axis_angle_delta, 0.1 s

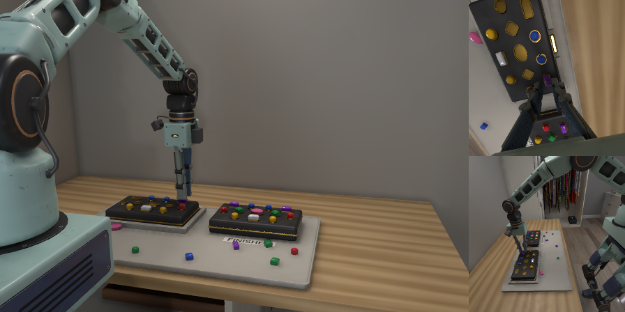R 647 7 82, 0 0 -100, 100 -2 0, 21. Base. Camera -350 -375 417, 95 23 -23, 24 -97 0

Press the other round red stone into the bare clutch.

position: -2.1 -3.9 0.4; rotation: 0.37 0.91 0.21 0.1; gripper: 3.0
base: 0.0 0.0 0.0
